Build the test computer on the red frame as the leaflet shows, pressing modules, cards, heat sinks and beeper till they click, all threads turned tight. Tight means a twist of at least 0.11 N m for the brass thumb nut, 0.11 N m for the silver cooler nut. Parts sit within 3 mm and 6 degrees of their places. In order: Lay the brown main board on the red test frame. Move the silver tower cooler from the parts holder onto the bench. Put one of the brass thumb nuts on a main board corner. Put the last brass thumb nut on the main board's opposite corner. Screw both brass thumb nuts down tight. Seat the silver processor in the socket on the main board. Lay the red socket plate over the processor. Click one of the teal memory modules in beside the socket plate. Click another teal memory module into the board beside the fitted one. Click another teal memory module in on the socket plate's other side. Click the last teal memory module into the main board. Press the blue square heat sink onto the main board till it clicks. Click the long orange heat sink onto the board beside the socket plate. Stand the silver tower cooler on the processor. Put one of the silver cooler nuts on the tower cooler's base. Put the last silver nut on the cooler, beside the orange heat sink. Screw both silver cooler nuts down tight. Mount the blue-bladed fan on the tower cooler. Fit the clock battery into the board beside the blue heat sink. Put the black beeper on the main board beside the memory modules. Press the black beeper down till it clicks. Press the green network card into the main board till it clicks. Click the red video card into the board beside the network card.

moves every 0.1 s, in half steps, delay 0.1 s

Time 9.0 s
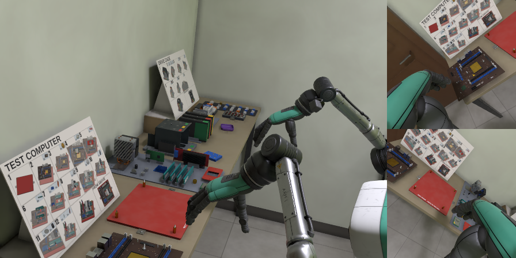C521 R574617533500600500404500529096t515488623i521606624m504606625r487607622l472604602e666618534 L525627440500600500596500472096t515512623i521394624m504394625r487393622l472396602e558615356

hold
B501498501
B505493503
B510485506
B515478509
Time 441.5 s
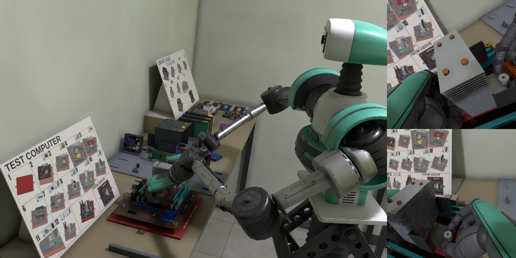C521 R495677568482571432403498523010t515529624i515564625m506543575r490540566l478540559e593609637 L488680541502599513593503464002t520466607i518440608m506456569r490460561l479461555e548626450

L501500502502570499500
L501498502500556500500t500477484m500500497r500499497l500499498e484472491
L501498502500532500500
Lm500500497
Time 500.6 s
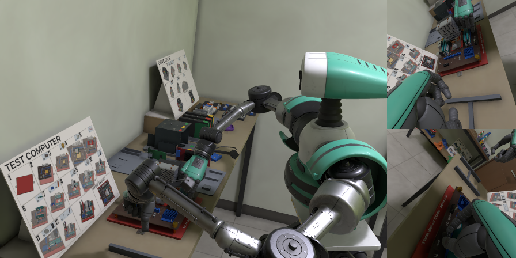C521 R514678552481598502471496404001t515535625i516557625m507545563r489543556l478541550e579610638 L483654469500600499515499401008t517469606i518436608m506456574r490460566l478461560e555623406

R502498496
R503498498
hold
R503500501
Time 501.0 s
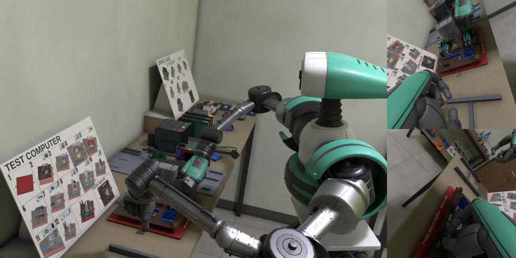C521 R515677552481598502471496404001t515535625i516557625m507545563r489543556l478541550e579610638 L483654469500600499515499401008t517469606i518436608m506456574r490460566l478461560e555623406

hold
R501500502
hold
R499500503
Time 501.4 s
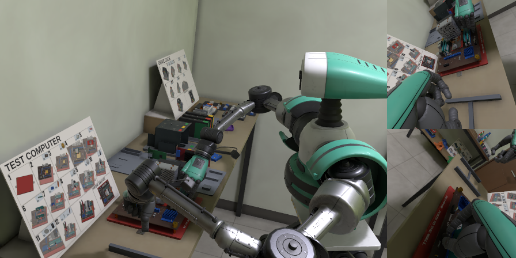C521 R515678552480598502471496404001t515535625i516557625m507545563r489543556l478541550e579610639 L483654469500600499515499401008t517469606i518436608m506456574r490460566l478461560e555623406

hold
hold
R499500498
hold
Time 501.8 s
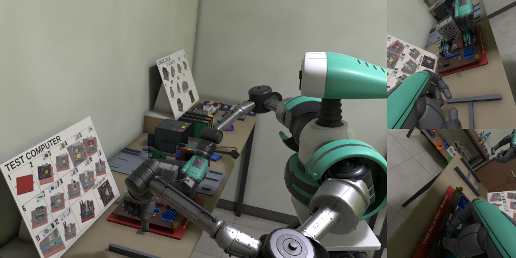C521 R514678552481598502471496404001t515535625i516557625m507545563r489543556l478541550e579610639 L483654469500600499515499401008t517469606i518436608m506456574r490460566l478461560e555623406

hold
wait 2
R500502500
R500504500
R500506500502500499500
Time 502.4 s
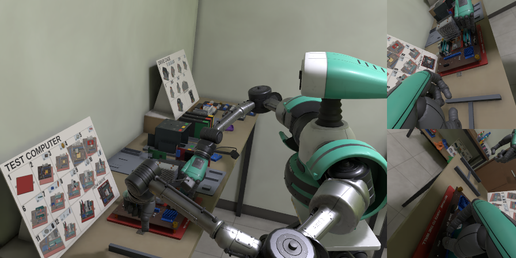C521 R514678552481598502471496404001t515535625i516557625m507545563r489543556l478541550e579611638 L483654469500600499515499401008t517469606i518436608m506456574r490460566l478461560e555623406

R500506500
hold
R500500500
hold
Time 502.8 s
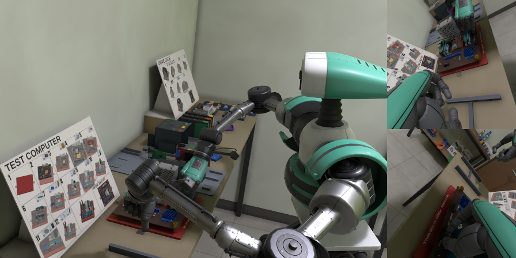C521 R514679552481598503471497404001t515535625i516557625m507545563r489543556l478541550e579611638 L483654469500600499515499401008t517469606i518436608m506456574r490460566l478461560e555623406

R500500500
hold
hold
hold
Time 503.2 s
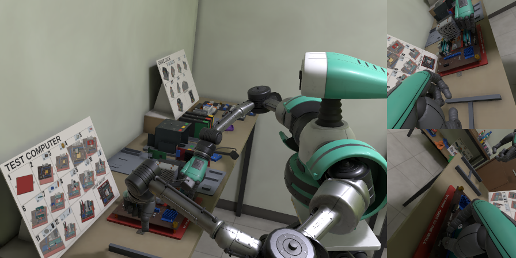C521 R514678552481598503471497404001t515535625i516557625m507545563r489543556l478542550e578611638 L483654469500600499515499401008t517469606i518436608m506456574r490460566l478461560e555623406

Rt501507498i501495498
Rt500502499i500498499
Rt500499500i500501500
Rt500498500i500501500
Rt500498500i500502500
Rt500497500i499502500
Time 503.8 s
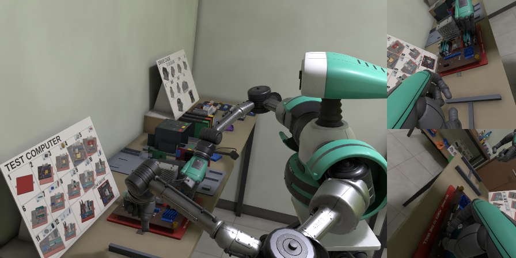C521 R514678552481598503471497404004t515533625i516558625m507545563r489543556l478541550e578611638 L483654469500600499515499401008t517469606i518436608m506456574r490460566l478461560e555623406

Rt500497500i499503500
Rt500498500m500498503r500499504l500499503
R503498501t501500500i500502500m500499503r500499503
Rm499499507r500498507l501498506
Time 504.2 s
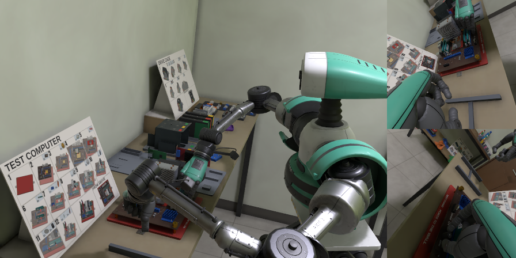C521 R514679552481598503471497404008t515530625i515562625m507544565r490542558l478541553e579611638 L483654469500600499515499401008t517469606i518436608m506456574r490460566l478461560e555623406

Rr500499504l501499503
hold
R500496500m500500502r500500502l500500502
R500488500m500500502
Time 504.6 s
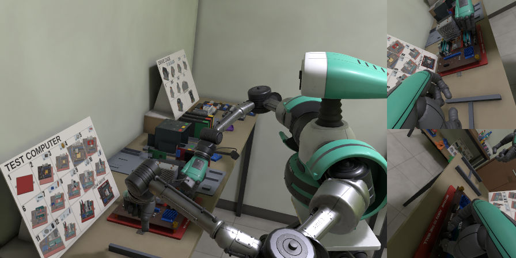C521 R515678552481598503471497404007t515531625i516562626m506543571r490541563l478539556e579611638 L483654469500600499515499401008t517469606i518436608m506456574r490460566l478461560e555623406

R501478502m500500502r500500502
R503480512m500500502r500500502l501500502
R505486521m500500502
R506492520
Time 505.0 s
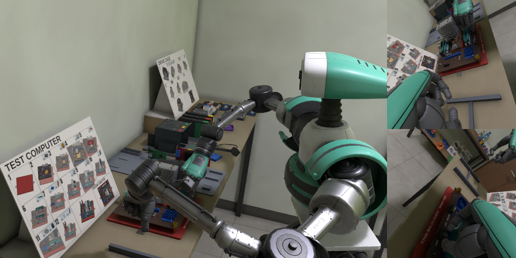C521 R515674554481598503471497404007t515531625i516562626m506543573r490541565l479539559e582610640 L483654469500600499515499401008t517469606i518436608m506456574r490460566l478461560e555623406

R506496515
R504500509
hold
R500500500
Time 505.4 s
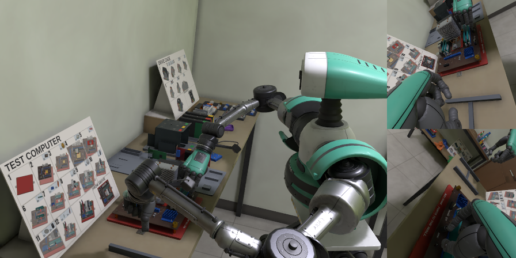C521 R516674556481598503471497404007t515531625i516562626m506543574r490541565l479539559e584610640 L483654469500600499515499401008t517469606i518436608m506456574r490460566l478461560e555623406

hold
hold
R497504499
R497508499
R500512500
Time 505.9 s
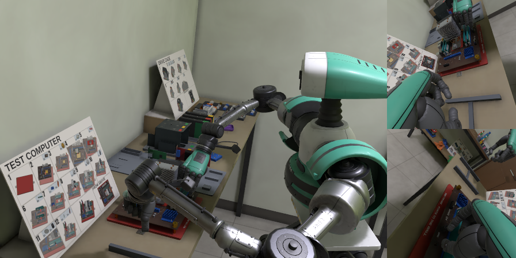C521 R515675556481598503471497404007t515531625i516562625m506543574r490541565l479539559e584610640 L483654469500600499515499401008t517469606i518436608m506456574r490460566l478461560e555623406

R500512500
R501516502
R499520503
R499524503
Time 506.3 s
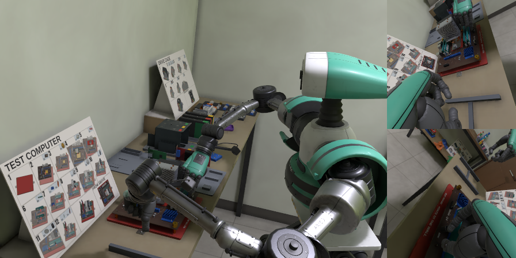C521 R515676556480598502471496404006t515531625i516559624m506543574r490541565l479539559e583610640 L484654469500600499515499401008t517469606i518436608m506456574r490460566l478461560e555623406

R498526504i499504501
R499528506
Ri499507502
hold
Ri499509503
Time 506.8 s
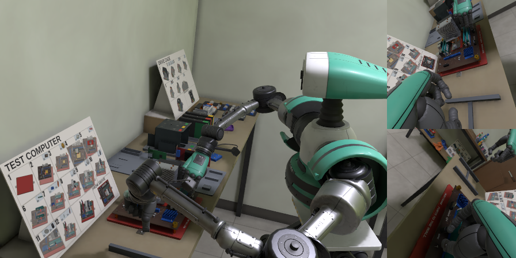C521 R515676555479598501471495404005t515531625i516558623m506543574r490541565l479539559e583610640 L484654469500600499515499401008t517469606i518436608m506456574r490460566l478461560e555623406

Ri498509504
Ri498510504
R500524507i498511504
R500520507i498513503
R500514507
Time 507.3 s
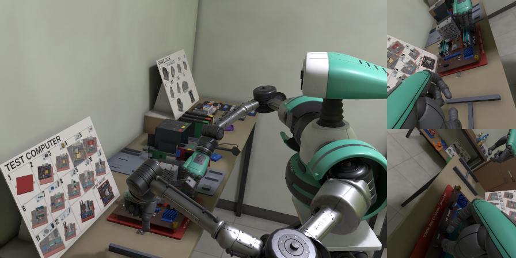C521 R515676556480598501471495404006t515531625i516559626m506543574r490541565l479539559e584610640 L484654469500600499515499401008t517469606i518436608m506456574r490460566l478461560e555623406

R501504504i498512502
R499496503i498511501
R498492501
R499490498i500501499
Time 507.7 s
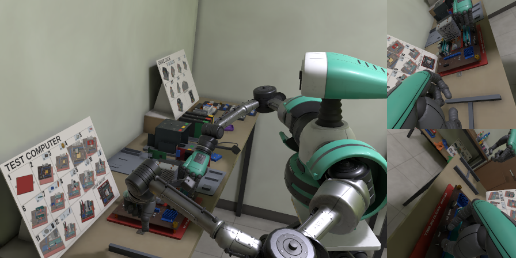C521 R515675556481598502471497404011t515531625i514570627m506543574r490541565l479539559e584610640 L483654469500600499515499401008t517469606i518436608m506456574r490460566l478461560e555623406

Ri501494499
Ri501492499
hold
hold
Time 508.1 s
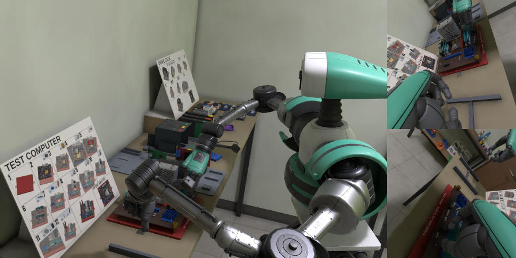C521 R515674556481598503471497404008t515531625i515564626m506543574r490541565l479539559e584610640 L483654469500600499515499401008t517469606i518436608m506456574r490460566l478461560e555623406

R500490500
R503482501
R503486501
hold
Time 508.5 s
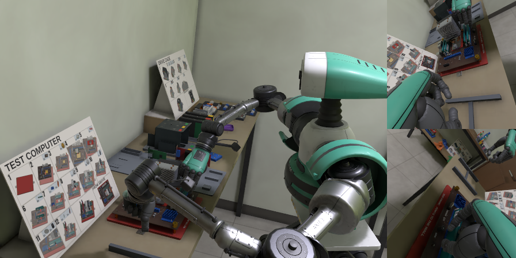C521 R516672556481598503471497404007t515531625i515563626m506543574r490541565l479539559e584609640 L483654469500600499515499401008t517469606i518436608m506456574r490460566l478461560e555623406

hold
hold
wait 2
Rt499496500i500506501m500500504
Rt499483502i499520502m499504521
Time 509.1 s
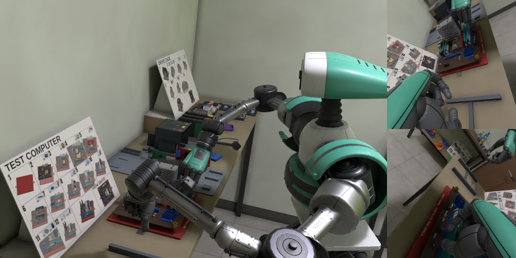C521 R516671556481598503471497404011t515529625i515566627m506543577r490541565l479539559e584609640 L483654469500600499515499401008t517469606i518436608m506456574r490460566l478461560e555623406

Rt500468501i505533501m498525543
Rt500464498i507531498m499549545
Rt501473496i507523496m501556527
Ri505511497m502535507
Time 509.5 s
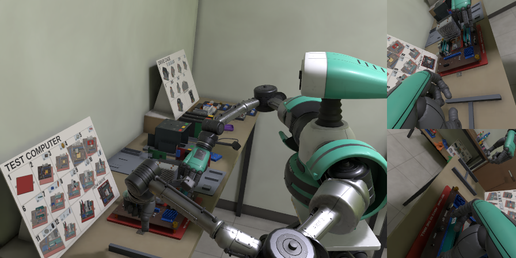C521 R516671556481598503471497404093t515490624i522601626m505595626r490541565l479539559e584609640 L483654469500600499515499401008t517469606i518436608m506456574r490460566l478461560e555623406

Rm501518500
Rm501507499
R500496500t500502501i500497501m500496500
R500480500t500508502i500491501m500489500
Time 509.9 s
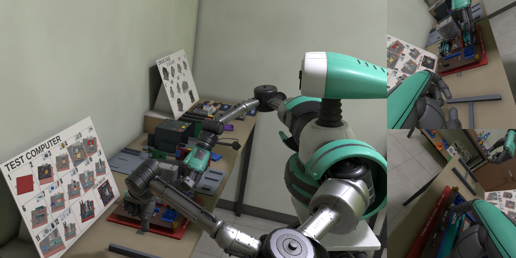C521 R516671556481598503471497404096t515489623i524604625m506601625r490541565l479539559e584609640 L483654469500600499515499401008t517469606i518436608m506456574r490460566l478461560e555623406

R501464504t500511501i500488501m500488500
R505456521t500513501i500489500m500488500
R511456541499500498500i500490500m500488500
R515470558498500497500i500490500m500488500
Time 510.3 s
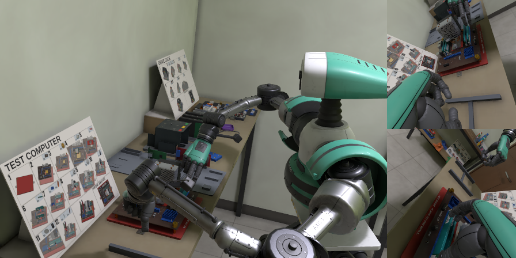C521 R516663561481598502471497405071t516503626i524590626m506587625r490541565l479539559e590608642 L483654469500600499515499401008t517469606i518436608m506456574r490460566l478461560e555623406

R519486567497500495500t499503498i500490500m500488500
R518494572497502495500t499508499i500490500m500488500
R516496574498502497500t500510500i500489500m500488500
R512498574498500497500t500511500i500488500m500488500
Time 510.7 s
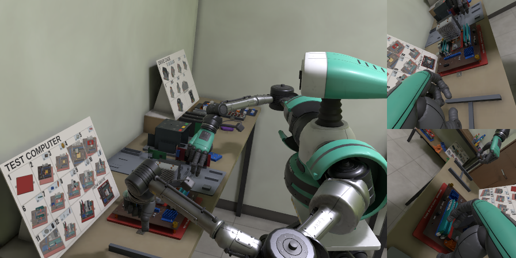C521 R521660578484599500470495405046t515512625i524575626m506570626r490541565l479539559e604608643 L483654469500600499515499401008t517469606i518436608m506456574r490460566l478461560e555623406

R507498575497500495500t500511500i500487500
R503496575t500511500m500494500
R497496574498500494500t500511500i500493500m500496500e519506499
R493496575498500494500t500511500e507506500
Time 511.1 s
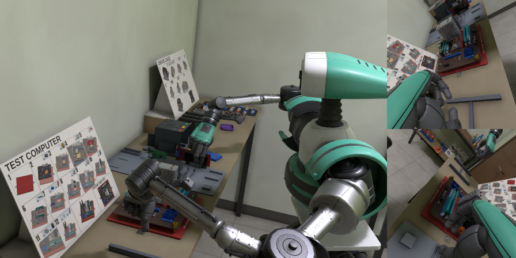C521 R521660594487599497469494405022t515525625i524563626m506562626r490541565l479539559e611608643 L483655469500600499515499401008t517469606i518436608m506456574r490460566l478461560e554623406

R487496574497502495500t500502499i500496499m500497499e501502502
R478496571498502497500t501506498i499495498m500496498r500500498l500500498e488498501
R471498568499500496500t500504500i500500499m500501500r500500501l500500501
R462498565498500494500t500503500i500499500m500501500r500500501l500500501
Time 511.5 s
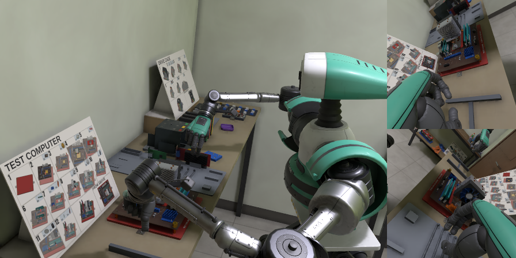C521 R517659610490599495469492405014t515531624i523560624m506560625r490541565l478539559e609608643 L484654469500600499515499401008t517469606i518436608m506456574r490460566l478461560e554623406

R455496562497500495500t500505499i500499500m500499500r500500499l500500499
R450496558498500497500t501507498i499497499m500496499r500500497l501500497
R448496555498502497500t500499500i500502500m500501500r500500501l501500500
R445496550498502497500t499497502i501503501m500503501r500500502e435492493
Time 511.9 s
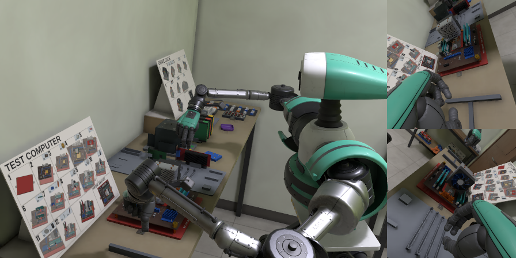C521 R506658622494599492468490406010t516535623i523559624m506559624r490540565l479539558e598608643 L483654469500600499515499401008t517469606i518436608m506456574r490460566l478461560e554623406

R441496545l500500502e427488489
R437494543501500497500
R436498541499500496500
R436500541498502497500
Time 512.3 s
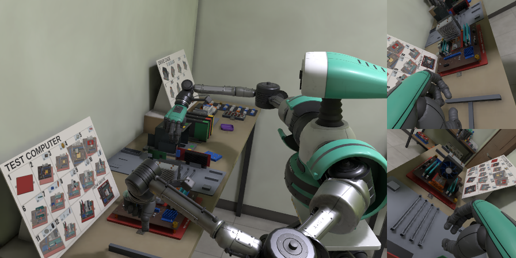C521 R494658630496599491468490406014t515532625i524561625m506561625r490541566l479539559e580606639 L483654469500600499515499401008t517469606i518436608m506456574r490460566l478461560e555623406

R441502538499502498500
R458512527
R476522514502500499500
R490516507
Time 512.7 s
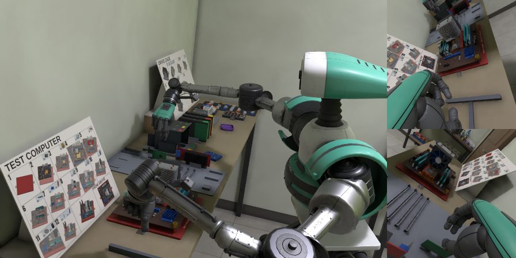C521 R484661636497599490467489406014t515532625i524561625m506561625r490541566l479539560e566608632 L483654469500600499515499401008t517469606i518436608m506456574r490460566l478461560e555623406

R497506502
hold
hold
R499514498
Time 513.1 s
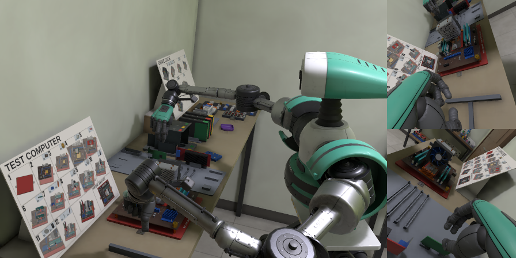C521 R484661636497599490467490406014t515532625i524561625m506561625r490541566l479539560e565608631 L483654469500600499515499401008t517469606i518436608m506456574r490460566l478461560e555623406

R498528497
R498536497
R499536498
R502536499
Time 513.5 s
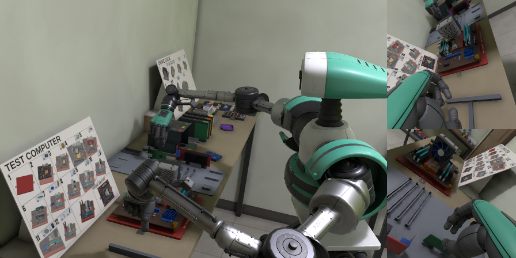C521 R484668636497599490467490406014t515532625i524561625m506561625r490541566l479539560e564611630 L483654469500600499515499401008t517469606i518436608m506456574r490460566l478461560e555623406

R502536499
R500530500
R500526500
R500520500
